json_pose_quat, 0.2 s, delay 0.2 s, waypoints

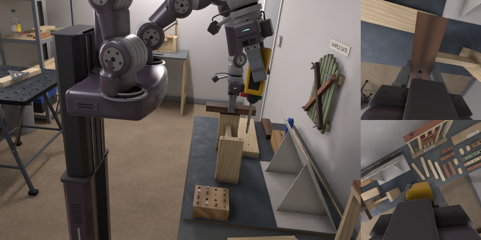R 415 -287 1390, 37 -11 -92, -29 -96 0, 46. L 417 300 1074, 0 -1 -100, -2 -100 1, 49. Base. Camera 280 -1007 1572, -6 91 -41, 99 9 6
{"right": {"position": [0.415, -0.287, 1.390], "rotation": [0.027, 0.971, -0.142, 0.193], "gripper": 0.046}, "left": {"position": [0.417, 0.300, 1.074], "rotation": [0.003, 1.000, -0.011, 0.002], "gripper": 0.049}, "base": [0.000, 0.000, 0.000]}

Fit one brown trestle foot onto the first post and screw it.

{"right": {"position": [0.415, -0.285, 1.392], "rotation": [0.027, 0.972, -0.135, 0.192], "gripper": 0.036}, "left": {"position": [0.416, 0.300, 1.065], "rotation": [0.005, 1.000, -0.010, 0.001], "gripper": 0.039}, "base": [0.001, -0.001, 0.000]}
